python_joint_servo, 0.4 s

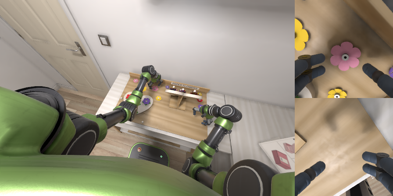R joints 19 -2 124 40 -105 122, 439 -274 111, 0 0 -100, -57 -82 0, 62, tips 0 -40 139, 12 39 140, -12 39 140. L joints -6 29 71 30 -74 129, 678 109 49, -1 0 -100, 58 -82 -1, 62, tips 0 40 139, 12 -39 140, -12 -39 140. Torso joints 621. Base. Camera 100 18 811, 49 14 -86, 28 -96 0
right.servo_j([0.336, -0.038, 2.168, 0.694, -1.831, 2.130])
right.gripper.move(0.062)
right.move_thumb(0.000, -0.040, 0.139)
right.move_index(0.012, 0.039, 0.140)
right.move_middle(-0.012, 0.039, 0.140)
left.servo_j([-0.097, 0.507, 1.235, 0.530, -1.288, 2.255])
left.gripper.move(0.062)
left.move_thumb(0.000, 0.040, 0.139)
left.move_index(0.012, -0.039, 0.140)
left.move_middle(-0.012, -0.039, 0.140)
torso.move(0.621)
base.move(0.000, 0.000, 0.000)

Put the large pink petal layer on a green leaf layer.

right.move_index(0.012, 0.038, 0.140)
left.servo_j([-0.096, 0.509, 1.222, 0.536, -1.275, 2.240])
